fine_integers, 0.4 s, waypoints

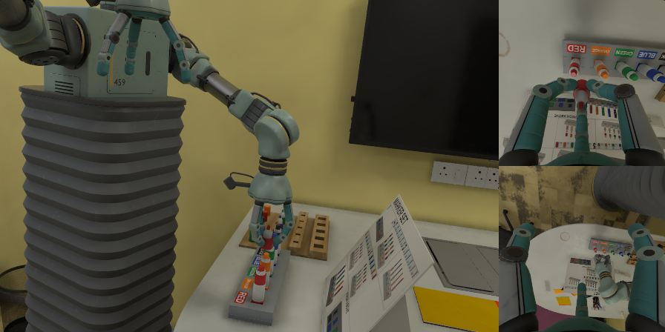R 377 -244 516, 0 0 -100, 0 100 0, 142, tips 0 -82 147, 71 41 147, -71 41 147. L 539 -14 177, -1 1 -100, -82 57 1, 20, tips 0 16 146, 14 -8 146, -19 -11 146. Base. Camera 957 -818 534, -50 84 -21, 85 52 9
37741,-24439,51609,-3,-31391,4,14210,0,-8183,14668,7070,4081,14674,-7070,4080,14674,53947,-1361,17713,14482,-27842,-140,2035,0,1607,14563,1395,-813,14629,-1945,-1095,14622,0,0,0

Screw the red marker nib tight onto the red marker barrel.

37722,-24333,51640,0,-31391,-7,14210,0,-8180,14669,7068,4079,14675,-7068,4079,14675,54704,-3069,15197,16335,-26829,2,524,-100,1268,14471,567,-893,14296,-732,-498,14108,-22,10,0
